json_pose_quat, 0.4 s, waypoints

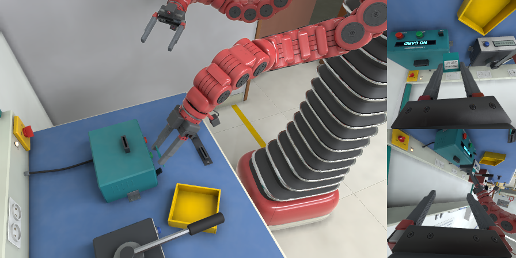R 673 -36 302, 52 80 -29, -86 50 -14, 80. L 716 297 170, 62 14 -77, -24 97 -1, 41. Camera 713 752 758, -13 -66 -74, -98 19 0
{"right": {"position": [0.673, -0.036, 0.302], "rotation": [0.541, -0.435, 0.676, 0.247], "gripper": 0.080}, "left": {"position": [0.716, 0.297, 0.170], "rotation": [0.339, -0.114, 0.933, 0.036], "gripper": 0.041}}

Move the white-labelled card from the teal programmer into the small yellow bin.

{"right": {"rotation": [0.542, -0.435, 0.676, 0.247]}, "left": {"position": [0.626, 0.387, 0.107], "rotation": [0.284, -0.147, 0.947, 0.043], "gripper": 0.031}}
